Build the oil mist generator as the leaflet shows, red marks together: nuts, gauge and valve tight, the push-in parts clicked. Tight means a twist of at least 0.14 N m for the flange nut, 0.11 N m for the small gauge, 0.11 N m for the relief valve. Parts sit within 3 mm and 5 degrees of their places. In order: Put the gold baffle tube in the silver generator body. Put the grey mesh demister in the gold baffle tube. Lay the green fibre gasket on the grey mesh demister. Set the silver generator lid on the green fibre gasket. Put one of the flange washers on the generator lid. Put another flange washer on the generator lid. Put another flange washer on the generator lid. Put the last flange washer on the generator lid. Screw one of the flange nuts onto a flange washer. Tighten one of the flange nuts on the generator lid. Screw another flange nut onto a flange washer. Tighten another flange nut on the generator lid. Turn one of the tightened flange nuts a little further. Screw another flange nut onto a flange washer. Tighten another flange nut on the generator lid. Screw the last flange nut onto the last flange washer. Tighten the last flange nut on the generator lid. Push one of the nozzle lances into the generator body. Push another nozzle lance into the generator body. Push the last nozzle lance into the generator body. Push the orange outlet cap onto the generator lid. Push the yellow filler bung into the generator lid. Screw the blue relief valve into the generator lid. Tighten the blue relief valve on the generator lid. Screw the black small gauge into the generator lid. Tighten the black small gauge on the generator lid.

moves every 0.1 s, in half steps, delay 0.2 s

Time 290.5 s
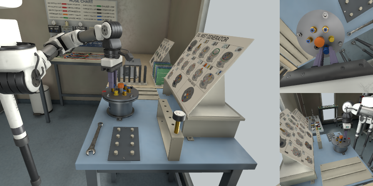C524 R472568413500600500473500404025e399531461

R500500500500494500500
R500494500500466500500
R500488500500434500500
R500496500500418500500e482454487
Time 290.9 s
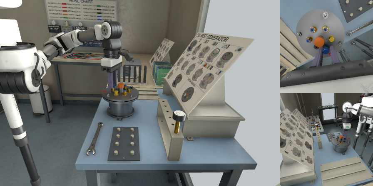C524 R472568413500600500477500403024e399530460

R500508500500420500500
R500510502500450500500
R500504500500482500476
hold
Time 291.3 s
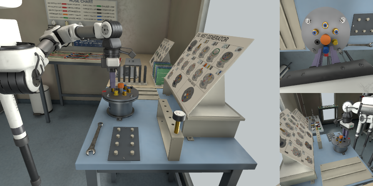C524 R472568413500600500531500405024e396522458

hold
hold
hold
hold
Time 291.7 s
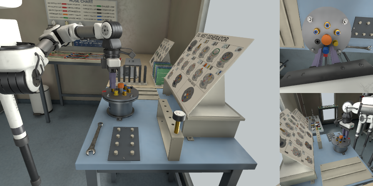C524 R472568413500600500533500406020e396522458

hold
hold
R502500498498518500500
R502500498498536500500
R502500498498544500500
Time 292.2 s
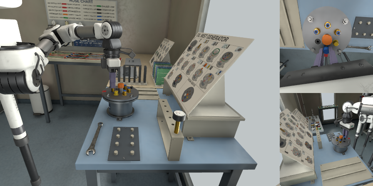C524 R472568414500600500533500406017e395522458

R500500498500546500500
R500500498498546500500
R502500498498544500500e504518506
R502500498500528500500
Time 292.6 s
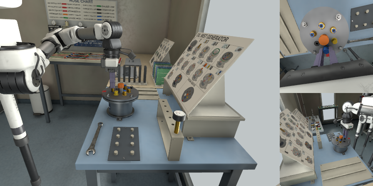C524 R472568414500600500506501400017e397526459

R502500498500512500500
hold
hold
R502500498498502498510
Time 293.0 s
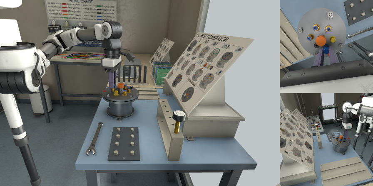C524 R472568414499600500486500401017e398528460

R502500498498502498507
hold
R502500498500502500500
hold
